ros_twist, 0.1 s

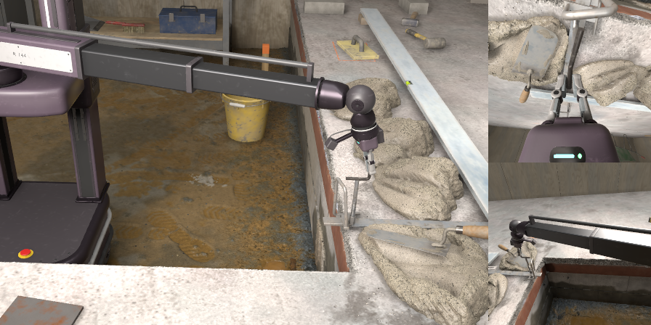R 412 1095 188, 2 24 -97, -97 -21 -7, 9. Camera 1771 787 937, -88 -1 -48, -2 100 2

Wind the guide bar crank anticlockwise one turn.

twist: {linear: {x: -0.059, y: -0.019, z: -0.006}, angular: {x: -0.19, y: -0.33, z: 1.78}}
gripper: {position: 0.000}
